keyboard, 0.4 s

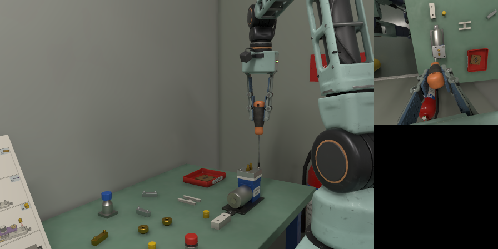R 216 132 991, 0 100 0, -89 0 45, 30. Base. Camera 402, 0 16 99, 100 2 0

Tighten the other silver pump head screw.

> d2 f1 e29 x9
